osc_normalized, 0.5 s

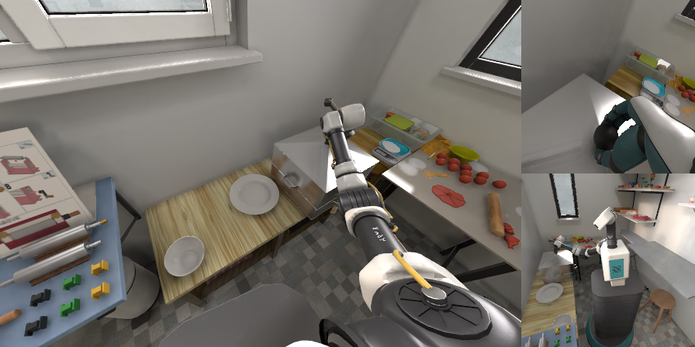R 602 -597 881, 27 13 -95, 36 -93 -2, 26, tips 15 21 124, 24 66 126, 6 58 126, -10 43 55, -22 42 51. Base. Head -22 42. Camera 122 -38 1357, 61 -28 -74, -37 -93 4

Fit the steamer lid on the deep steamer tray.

[0.026, -0.022, 0.004, -0.003, -0.009, -0.012, 0.77, 0.000, 0.000, 0.000, 0.000, 0.000, 0.000, 0.000, 0.000, 0.000, 0.000, 0.000, 0.000, 0.000, 0.000, 0.000, 0.000, 0.000, 0.000, 0.000, 0.000]
